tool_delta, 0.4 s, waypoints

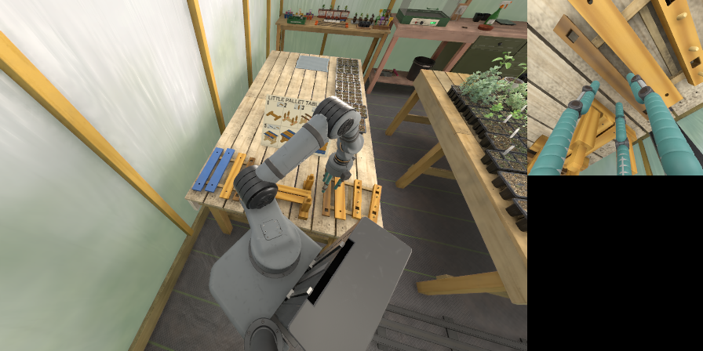R 331 768 490, 1 100 -1, 97 -2 -25, 63. Base. Camera 832, 0 81 59, 100 0 0

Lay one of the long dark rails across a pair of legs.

R502497531500501499500 B500500500
